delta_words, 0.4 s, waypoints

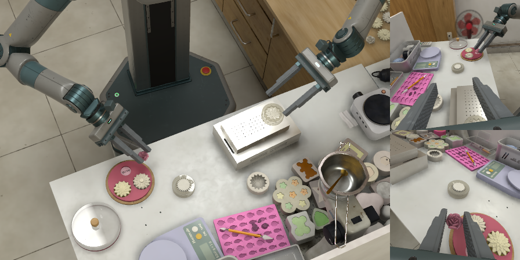R -125 1718 878, 70 60 -39, -49 0 -87, 32. L 275 1552 968, -73 49 -48, -55 0 84, 70. Base. Camera 2545, 2 87 49, 100 -2 0

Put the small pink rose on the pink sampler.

R left 56 down 15 near 26 cw 3 close 5 L right 1 near 1 B500499500
